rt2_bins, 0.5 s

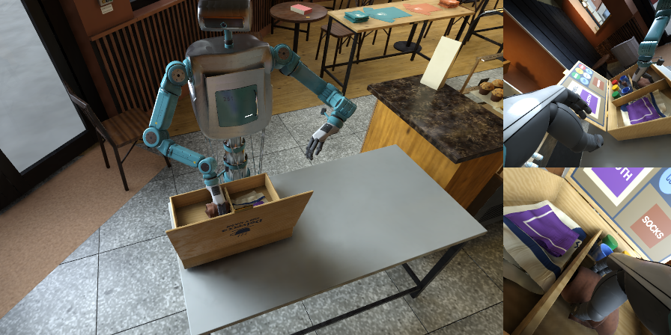R 425 -188 31, -1 0 -100, 100 0 -1, 49, tips 15 15 124, 21 79 126, 4 79 125. L 507 208 332, 14 -27 -95, -45 84 -31, 45, tips 15 -17 124, 21 -77 125, 4 -77 125. Base. Camera 1297 -305 1162, -68 21 -70, 31 95 -2

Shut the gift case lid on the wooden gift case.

0 123 127 132 127 137 128 48 128 121 128 128 135 128 128 135 128 128 128 128 128 128 128 135 128 128 128 128 128 128 128 128 128 128 128 128
